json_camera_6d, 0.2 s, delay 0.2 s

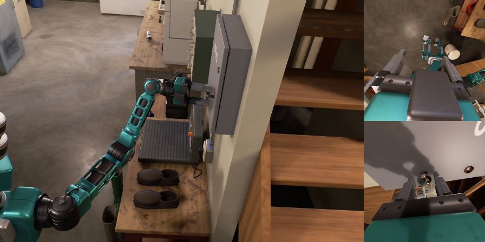R 94 -92 1149, 97 18 -13, 6 -78 -62, 48. L -818 -96 1141, -7 78 63, 100 6 3, 94. Camera 1464, 7 -78 -62
{"right": {"position": [0.094, -0.092, 1.149], "rotation": [0.216, -0.600, 0.770, 0.064, -0.778, -0.625], "gripper": 0.048}, "left": {"position": [-0.818, -0.096, 1.141], "rotation": [0.012, -0.626, 0.780, 0.998, 0.058, 0.032], "gripper": 0.094}}

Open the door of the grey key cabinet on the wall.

{"right": {"position": [0.094, -0.092, 1.149], "rotation": [0.216, -0.600, 0.770, 0.063, -0.779, -0.624], "gripper": 0.000}, "left": {"position": [-0.818, -0.096, 1.141], "rotation": [0.012, -0.626, 0.780, 0.998, 0.058, 0.032], "gripper": 0.094}}
